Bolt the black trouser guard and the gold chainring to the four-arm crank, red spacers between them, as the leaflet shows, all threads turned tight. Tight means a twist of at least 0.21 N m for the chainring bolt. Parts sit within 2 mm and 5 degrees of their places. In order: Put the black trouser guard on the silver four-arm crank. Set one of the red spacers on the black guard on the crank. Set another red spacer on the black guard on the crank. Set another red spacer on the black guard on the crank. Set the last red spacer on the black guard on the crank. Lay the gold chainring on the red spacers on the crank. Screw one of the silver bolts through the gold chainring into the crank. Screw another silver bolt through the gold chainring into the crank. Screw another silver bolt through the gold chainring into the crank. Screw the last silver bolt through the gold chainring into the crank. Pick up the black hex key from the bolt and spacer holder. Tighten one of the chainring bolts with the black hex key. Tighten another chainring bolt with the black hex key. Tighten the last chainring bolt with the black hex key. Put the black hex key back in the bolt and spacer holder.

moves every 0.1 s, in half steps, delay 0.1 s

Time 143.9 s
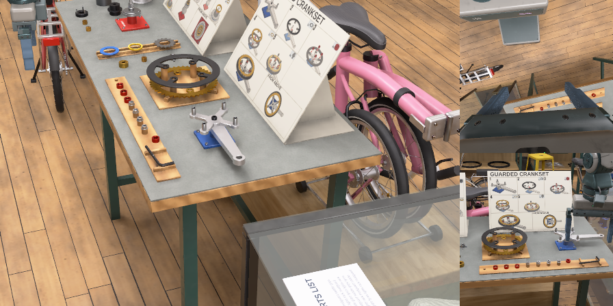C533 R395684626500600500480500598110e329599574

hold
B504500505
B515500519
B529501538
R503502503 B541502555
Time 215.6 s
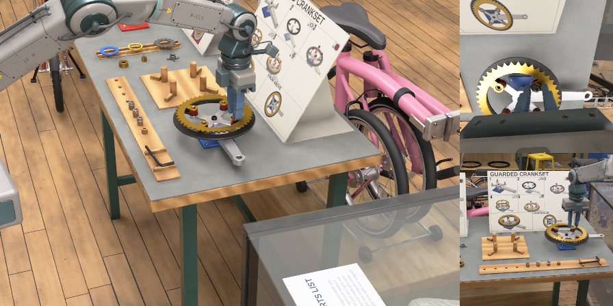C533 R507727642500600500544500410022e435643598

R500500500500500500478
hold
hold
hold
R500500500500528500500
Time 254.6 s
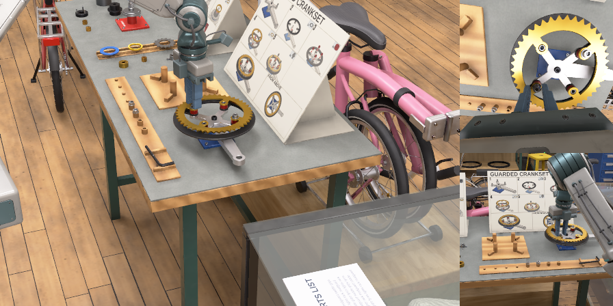C533 R481727653500600501560501420022e402633644

R499500498498382501500
R501500502500376500500
R500500500500376500500
R499500498500376500500
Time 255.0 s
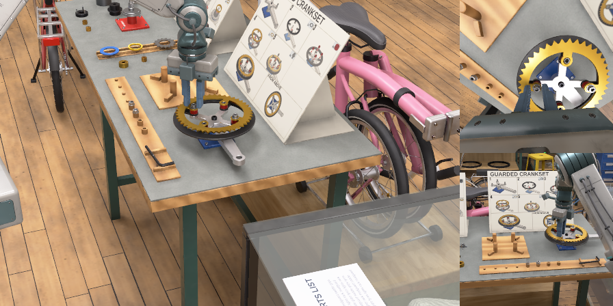C533 R481727653500600500600500492022e404630638

R500500500500376500500
R500500500500376500500
R500500500498376501500
R499500498498376501500
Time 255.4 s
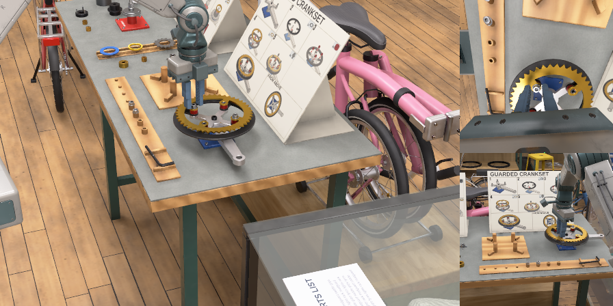C533 R481727653500600500568500573022e408627630

R500498500501376502500
R500498500501376502500
R500500500500376500500
R500500500500376500500
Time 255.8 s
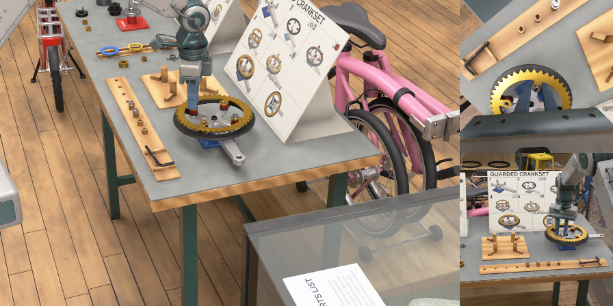C533 R481727653500600500486500599022e411625623

R500500500500376500500
R500500500500376500500
R500500500500376500500
R499500498498376501500
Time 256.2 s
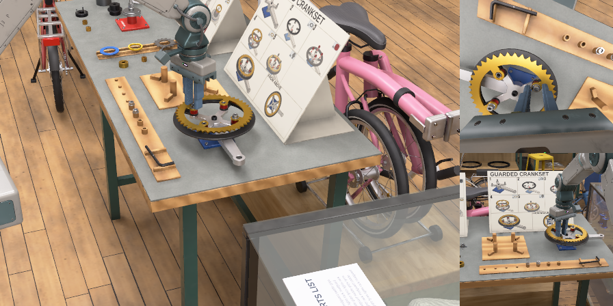C533 R481727653500600500414500551022e415625616

R499500498500376500500
R500500500500376500500e514502475
R500500500500376500500
R499500503500374500500
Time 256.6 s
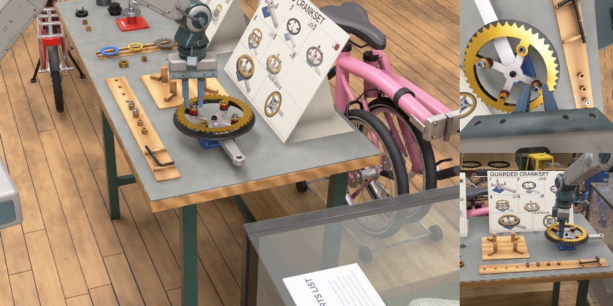C533 R481727653500600500407500464022e418625610

R500500500500376500500
R499500498500376500500
R500500500500376500500
R500500500500376500500
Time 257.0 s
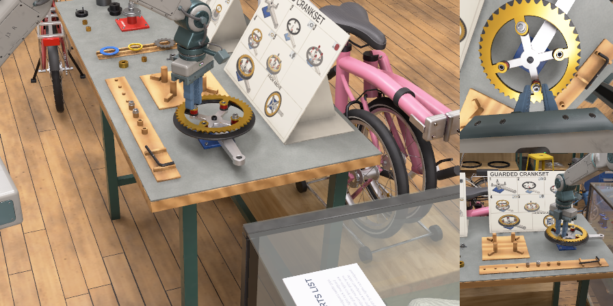C533 R481727653500600500470500405022e422627603

R500500500500376500500
R498502501501384502500
R500500500501426502500
R500500500500470500500
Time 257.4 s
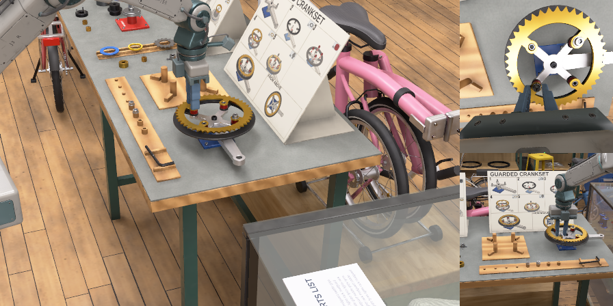C533 R481727653500600500551500414022e425630598

hold
hold
R502500499500502500478
hold
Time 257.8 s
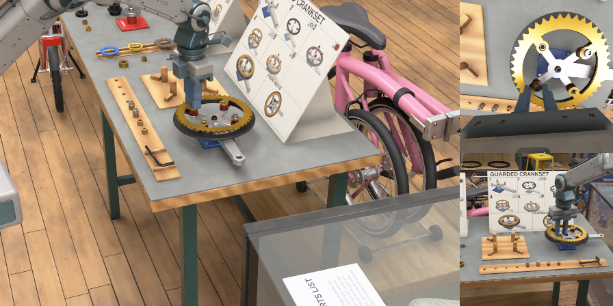C533 R481727653500600500556500417022e425630597

hold
hold
R498500501500508500500
R498500501500546500500
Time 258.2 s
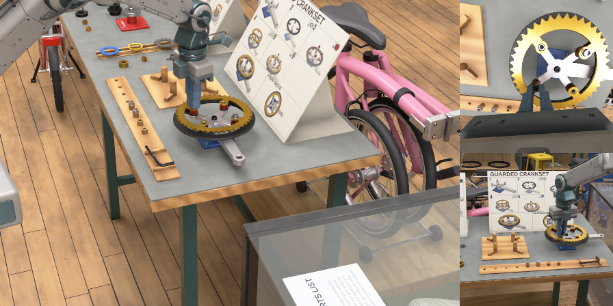C533 R481727653500600500555500417011e425630598

R498500501500588500500
R500500500500612500500
R500500500500616500500
R500500500500616500500
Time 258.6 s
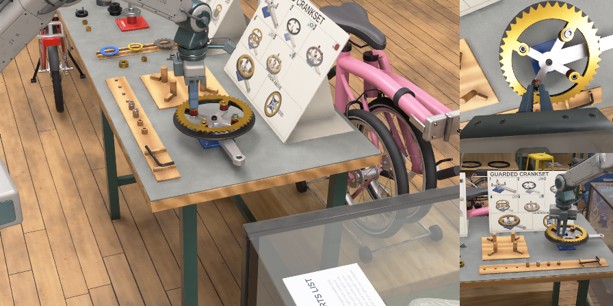C533 R481727653500600500495500400011e422627603

R500500500500616500500
R500500500500616500500
R499500498500616500500
R499500498498616501500
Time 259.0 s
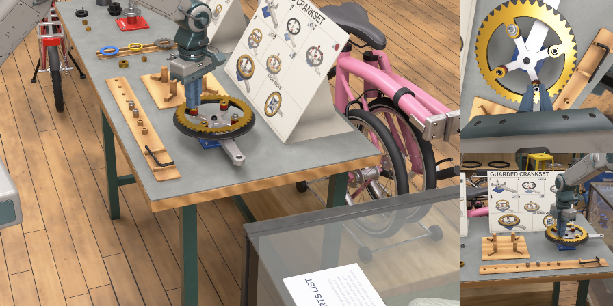C533 R481727653500600500423500436011e418626609

R499500498498616501500
R499500498500616500500
R499500498500616500500
R499500498500616500500
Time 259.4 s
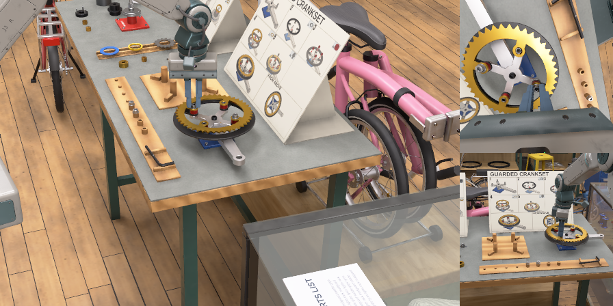C533 R481727653500600501401500515011e415625615

R497500499498616501500
R497500499498616501500
R497500499500616500500
R497500499500616500500
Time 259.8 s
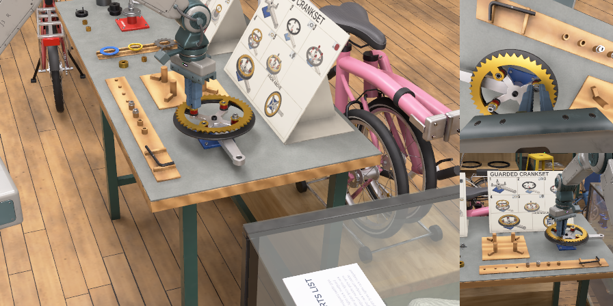C533 R481727653500600500445500584011e412625621

R497500499500616500500
R497500499500616500500e483506537
R497500499500616500500
R497500499500616500500
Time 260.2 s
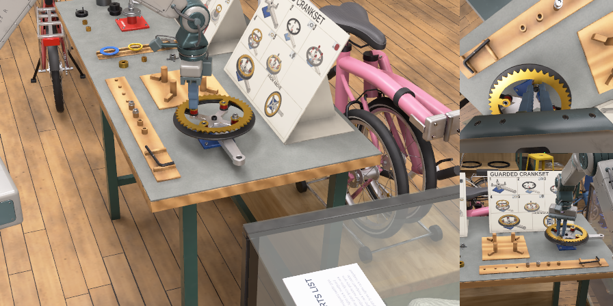C533 R481727653500600500525500597011e409626628

R497500499500616500500
R497500499500616500500
R497500499500616500500
R498500501502616499500
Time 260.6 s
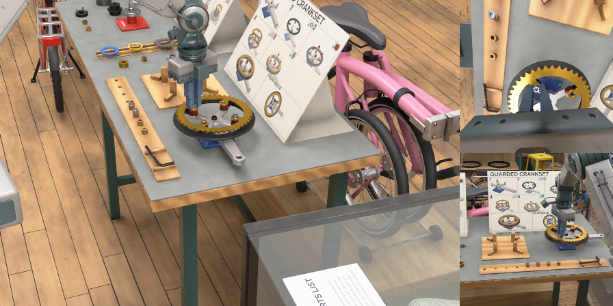C533 R481727653500600500589500546011e406628635

R498500501502616499500
R500500500500616500500
R500500500500610500500
R500498500500570500500
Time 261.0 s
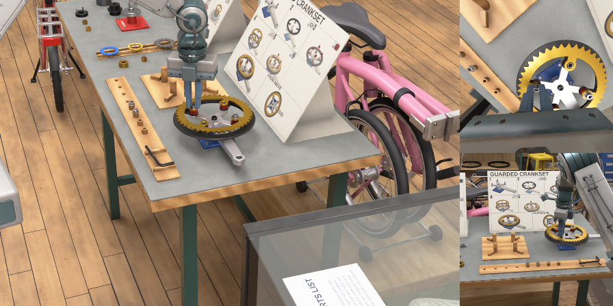C533 R481728653500600500594500465011e403631641

R500498500500528500500
hold
hold
hold
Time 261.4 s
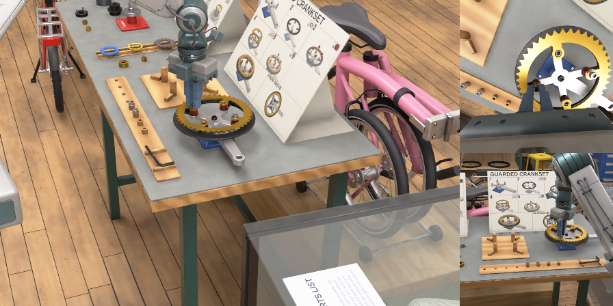C533 R481728653500600500584500446011e403632642

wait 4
R500498500500500500517
hold
hold
hold
R499500498
hold
hold
hold
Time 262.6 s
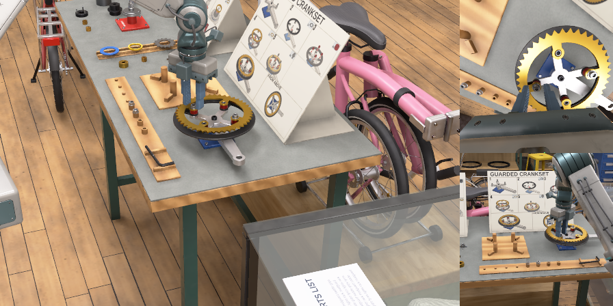C533 R481727653500600500584500446028e403632642

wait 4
R493488503
R481478508500492500500
R464476517500460500500
R448482526500424500500
R440490529500400500500
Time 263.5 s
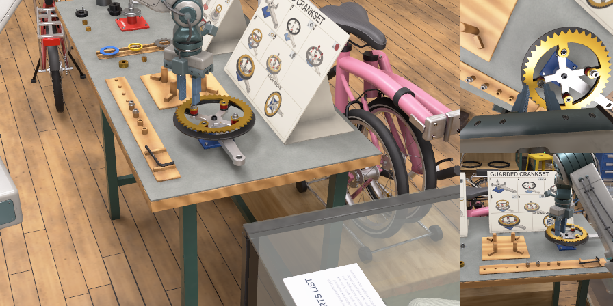C533 R476724655500600500593500462028e397626640

R440494527500390500500
R441498526500388500500
R443498525498386501500
R441500526498386501500
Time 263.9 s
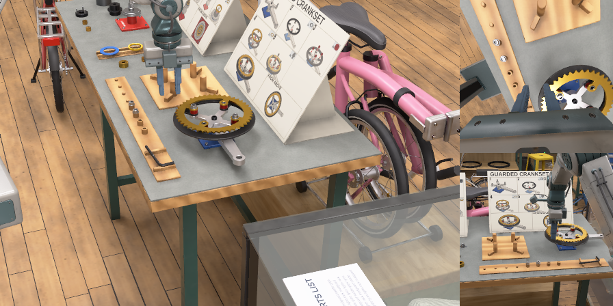C533 R463722661500600500592499539028e392619633

R442504528501386502500
R444508527501386502500e484484483
R445512524500388500500e488488486
R449522523498392501500
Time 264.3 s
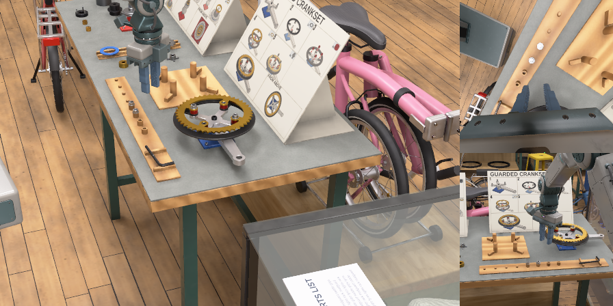C533 R452723666500600500533500594028e389615629

R458530519500400500500
R475542512500422500500
R487548505500448500500
R496540502498474501500
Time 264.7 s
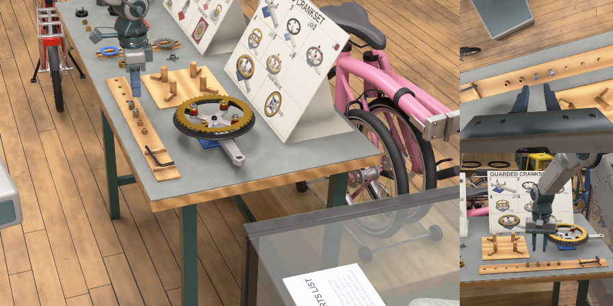C533 R444731670500600500470500595028e391616629

R500524500
R500510500
hold
hold
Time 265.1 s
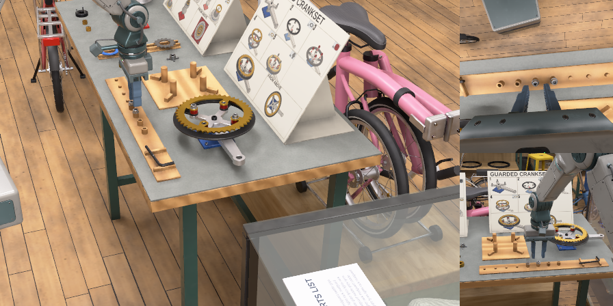C533 R444735670500600499463501593028e393618630

hold
R500512496
R500524494
R500530496
R500526500
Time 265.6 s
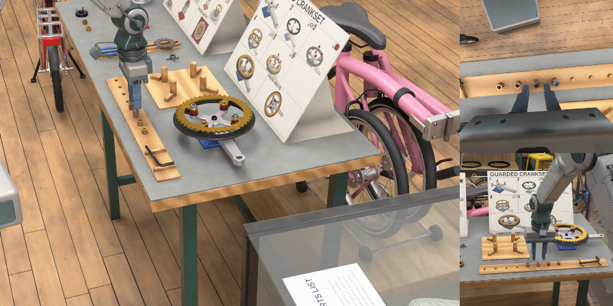C533 R444738669500600500464500593028e394619631

R500514500
R500504500
hold
hold
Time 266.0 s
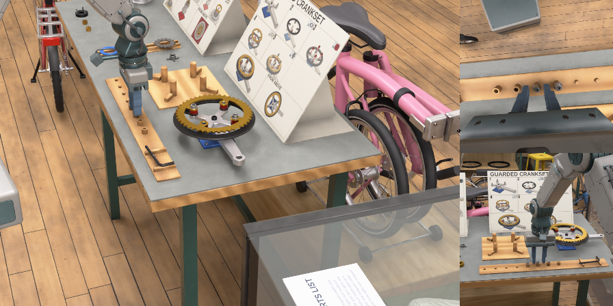C533 R444741669500600500464500593028e395620632

R500500500500500500472
hold
hold
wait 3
R500482500
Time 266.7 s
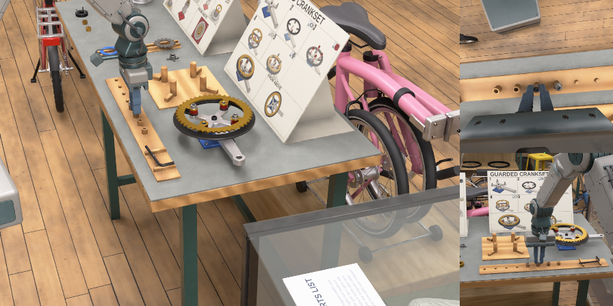C533 R444741669500600500464500593012e395620632

R500462500500494500500
R500438500500470500500
R502426499500442500500
R507430497500424500500
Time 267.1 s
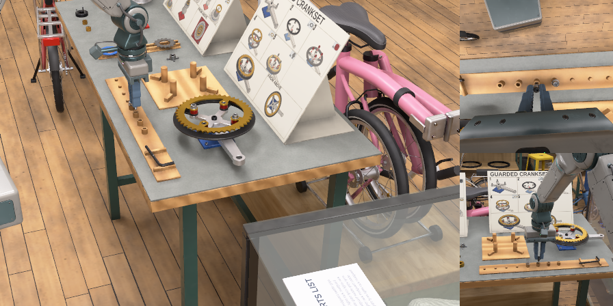C533 R444732669500600500451500587012e392615626

R517444495500414500500
R536458494500402500500
R555470491498392501500
R568482487498386501500
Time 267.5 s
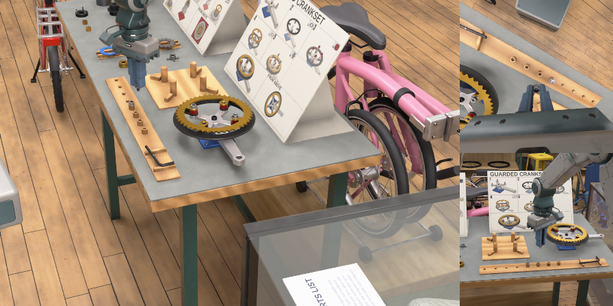C533 R449721668501600500408501538012e395614619

R573490488500382500500
R573494488500380500500
R573498488500380500500
R573500488500382500500
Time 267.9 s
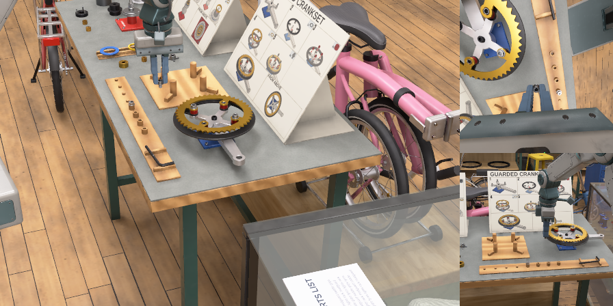C533 R464718666500600500410500456012e407619615

R575500487500382500500e555534482
R575500487500382500500
R573500488500380500500
R573500488502380499500
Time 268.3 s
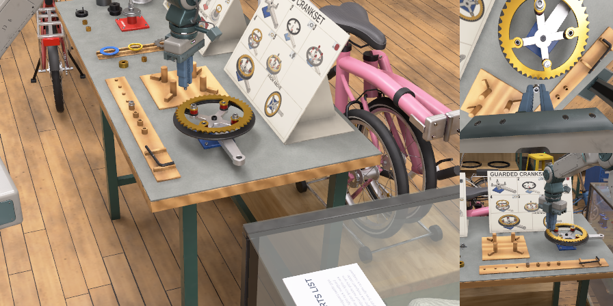C533 R480718663500600500474500403012e419627611

R573500488502386499500
R573504488500408500500
R569506489500434500500
R546508492500464500500
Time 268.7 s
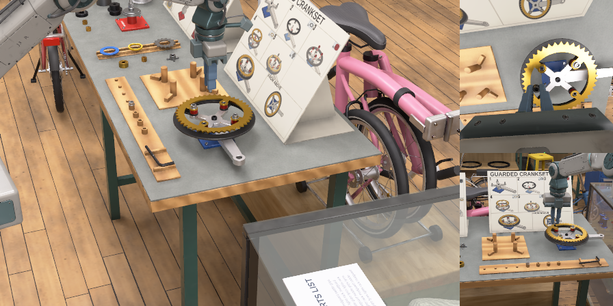C533 R495719661499600500545500411012e430638608

R522508495
hold
R500502500
hold
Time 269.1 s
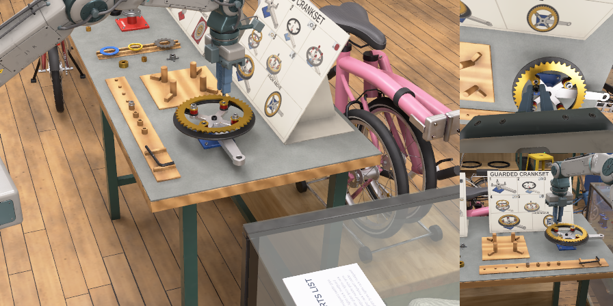C533 R499720660500600500554500416012e432641608

hold
R501508502
R501516502
R501520502500498500500
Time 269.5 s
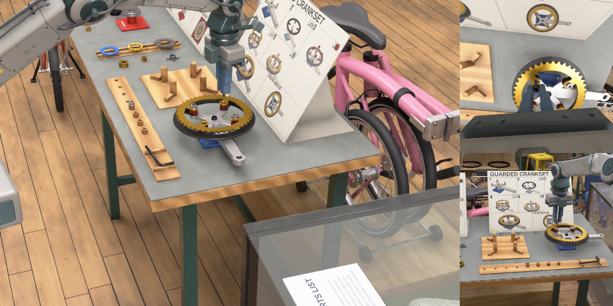C533 R500721660500600500554500416012e433641608

R500518500
R500516500
R499514498
R499508498
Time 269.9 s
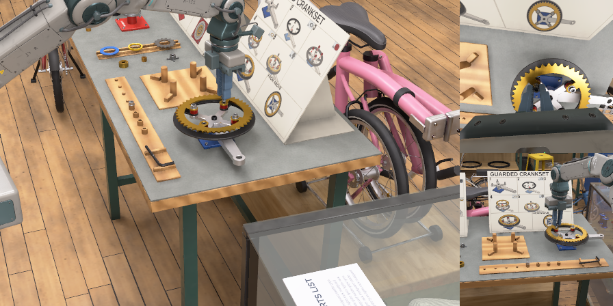C533 R500725660500600500555500416012e433643608

R500504500
R500500500
hold
hold
